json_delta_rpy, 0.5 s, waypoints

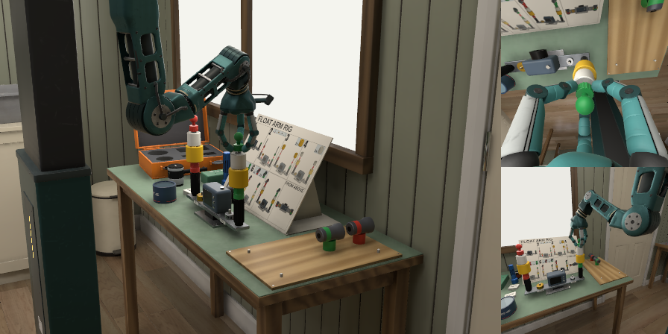R 387 115 250, 0 -1 -100, -59 -81 1, 27, tips 0 -22 151, 19 11 151, -18 10 152. Base. Camera -346 -1297 635, 46 85 -27, 88 -48 0

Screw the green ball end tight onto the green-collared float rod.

{"arm": {"position": {"x": 0.6, "y": 0.6, "z": 0.7}, "rotation": {"roll": 0.1, "pitch": 0.1, "yaw": 42.3}, "grip": 0.07, "thumb": {"thumb_x": 0.0, "thumb_y": 6.8, "thumb_z": -3.1}, "index": {"index_x": -10.2, "index_y": -6.0, "index_z": -4.7}, "middle": {"middle_x": 10.4, "middle_y": -6.1, "middle_z": -5.6}}, "base": {"forward": -0.1, "left": 0.0, "turn_left": 0.0}}
